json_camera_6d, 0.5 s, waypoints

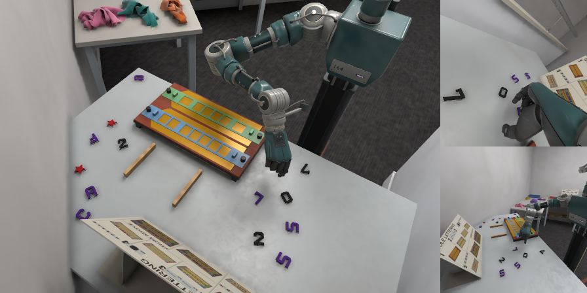R 184 63 1023, -7 60 80, 25 78 -57, 32, tips 15 15 125, 15 79 125, 6 44 74, -10 40 66, -21 39 60. Base. Camera 886, 6 -60 -79
{"arm": {"position": [0.184, 0.063, 1.023], "rotation": [0.967, -0.159, 0.201, 0.247, 0.782, -0.572], "gripper": 0.032, "thumb": [0.015, 0.015, 0.125], "index": [0.015, 0.079, 0.125], "middle": [0.006, 0.044, 0.074], "ring": [-0.010, 0.040, 0.066], "little": [-0.021, 0.039, 0.060]}, "base": [0.000, 0.000, 0.000]}

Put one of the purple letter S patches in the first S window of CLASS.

{"arm": {"position": [0.202, 0.120, 0.982], "rotation": [0.857, 0.442, -0.265, -0.511, 0.659, -0.552], "gripper": 0.032, "thumb": [0.015, 0.014, 0.125], "index": [0.015, 0.080, 0.125], "middle": [0.006, 0.044, 0.075], "ring": [-0.010, 0.040, 0.066], "little": [-0.021, 0.039, 0.060]}, "base": [0.000, 0.000, 0.000]}
